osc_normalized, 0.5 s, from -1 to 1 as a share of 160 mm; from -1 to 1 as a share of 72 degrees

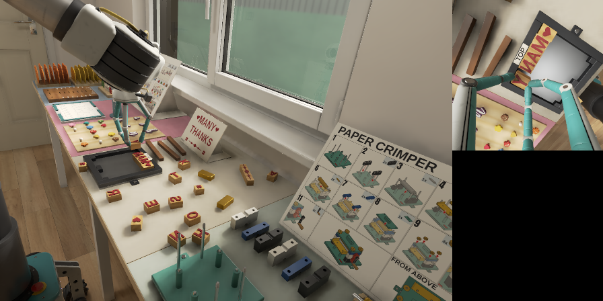R 432 19 66, 0 0 -100, -100 0 0, 22, tips 0 -37 200, 6 5 199, -6 5 200. Base. Camera 140 -860 495, 56 70 -44, 80 -59 9

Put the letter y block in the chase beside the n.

[-0.004, -0.011, -0.178, -0.015, 0.009, 0.013, 0.91, 0.000, 0.000, 0.000, 0.000, 0.000, 0.000, 0.000, 0.000, 0.000, 0.000, 0.000, 0.000]
